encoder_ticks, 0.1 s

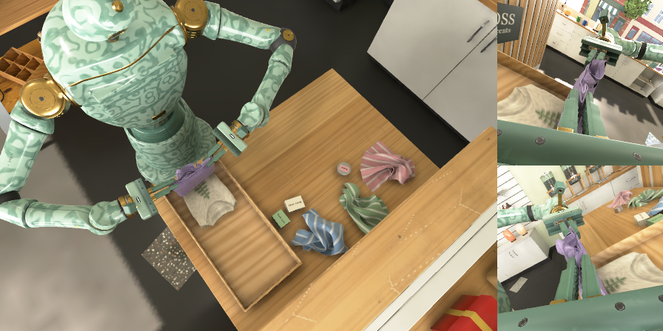R joints 68 63 -66 116 -43 41 -78, 487 -102 163, 10 98 -17, 96 -13 -23, 7. L joints 77 53 -77 117 -50 26 -63, 488 26 156, 11 -98 -18, -96 -15 23, 7. Torso joints 177. Base. Camera 829 -69 1011, -28 20 -94, 61 79 -1
2825,2763,1298,3366,1553,2513,1165,7,2920,2647,1171,3380,1475,2345,1333,7,177,0,0,2048

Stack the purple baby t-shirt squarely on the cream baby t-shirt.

2856,2764,1266,3366,1538,2473,1267,5,2966,2647,1120,3377,1465,2301,1435,6,177,0,0,2048
